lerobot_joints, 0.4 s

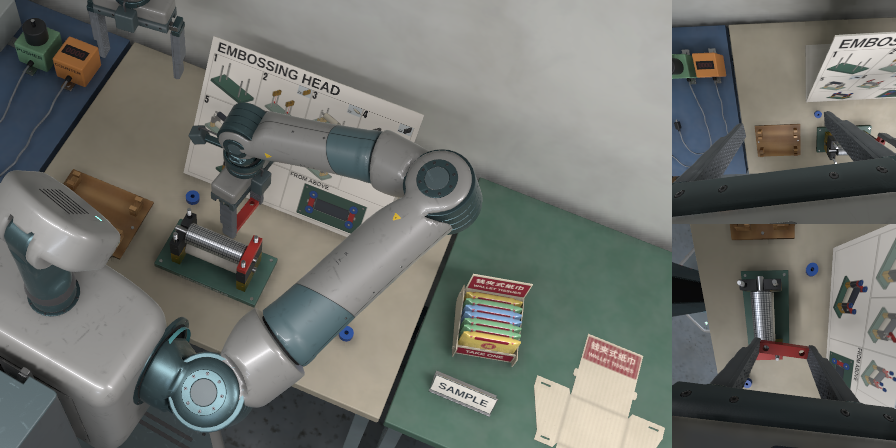R joints 115 25 -107 127 -75 73 9, 441 -69 156, 0 0 -100, 100 -6 0, 75. L joints 118 42 -97 106 -67 95 -103, 549 210 293, 0 0 -100, 22 -98 0, 128. Torso joints 634. Base. Camera -295 -490 1617, 48 16 -86, 47 -87 10
{"right_j1.pos": 114.9, "right_j2.pos": 25.2, "right_j3.pos": -106.8, "right_j4.pos": 126.9, "right_j5.pos": -75.2, "right_j6.pos": 72.6, "right_j7.pos": 9.3, "right_grip.pos": 59, "left_j1.pos": 118.3, "left_j2.pos": 41.5, "left_j3.pos": -97.0, "left_j4.pos": 106.4, "left_j5.pos": -66.7, "left_j6.pos": 95.3, "left_j7.pos": -102.8, "left_grip.pos": 100, "t1.pos": 634.4, "forward.pos": 0.0, "left.pos": 0.0, "turn_left.pos": 0.0}

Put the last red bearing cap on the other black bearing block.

{"right_j1.pos": 114.0, "right_j2.pos": 11.1, "right_j3.pos": -103.2, "right_j4.pos": 125.5, "right_j5.pos": -74.7, "right_j6.pos": 69.9, "right_j7.pos": 12.9, "right_grip.pos": 51, "left_j1.pos": 118.3, "left_j2.pos": 41.5, "left_j3.pos": -96.9, "left_j4.pos": 106.3, "left_j5.pos": -66.7, "left_j6.pos": 95.3, "left_j7.pos": -102.8, "left_grip.pos": 100, "t1.pos": 633.6, "forward.pos": -0.1, "left.pos": 0.0, "turn_left.pos": 0.0}
